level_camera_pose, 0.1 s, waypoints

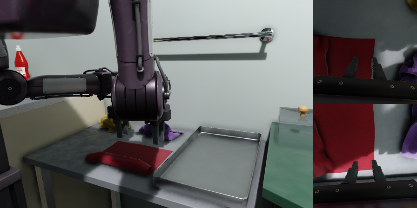R -5 331 786, 0 100 0, 47 0 88, 31. L -146 331 862, -1 100 0, 47 0 88, 31. Base. Camera 1104, -1 25 97, 100 4 0
R499583446500600500547500588031 L463583466499600500547500588031 B500500500

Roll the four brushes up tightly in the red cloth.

R499584447500600500547500588031 L464584466500600500548500588031
